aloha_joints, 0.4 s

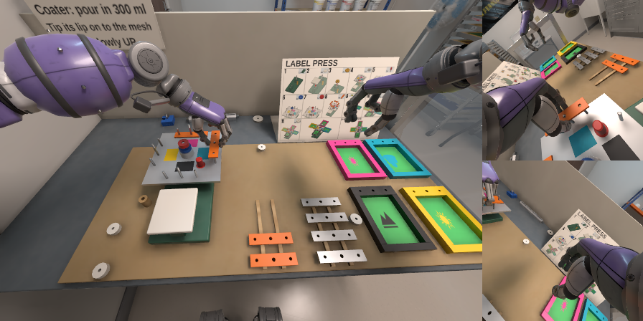R joints 68 65 -12 120 71 -91 20, 480 -302 228, -1 0 -100, 97 25 -1, 39, tips 15 20 124, 24 74 125, 6 73 125, -10 40 66. L joints 122 40 -96 91 121 -58 -51, 517 58 149, 1 -3 -100, 4 100 -3, 21, tips 15 -28 124, 23 -64 125, 7 -64 125, -10 -43 56. Torso joints 388. Base. Head -2 50. Camera 177 -3 463, 65 -3 -76, -4 -100 0
[2.135, 0.702, -1.672, 1.594, 2.107, -1.015, -0.890, 0.22, 0.015, -0.028, 0.124, 0.023, -0.064, 0.125, 0.007, -0.064, 0.125, -0.010, -0.043, 0.056, 1.191, 1.128, -0.203, 2.092, 1.245, -1.588, 0.356, 0.41, 0.015, 0.020, 0.124, 0.024, 0.074, 0.125, 0.006, 0.073, 0.125, -0.010, 0.040, 0.066, 0.388, 0.000, 0.000, 0.000, -0.044, 0.868]

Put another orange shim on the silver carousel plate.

[2.122, 0.702, -1.674, 1.595, 2.100, -1.005, -0.894, 0.06, 0.015, -0.047, 0.118, 0.023, -0.055, 0.122, 0.006, -0.053, 0.121, -0.010, -0.043, 0.055, 1.191, 1.128, -0.203, 2.092, 1.245, -1.588, 0.356, 0.41, 0.015, 0.019, 0.124, 0.024, 0.073, 0.125, 0.006, 0.074, 0.125, -0.010, 0.040, 0.067, 0.388, 0.000, 0.000, 0.000, -0.045, 0.868]
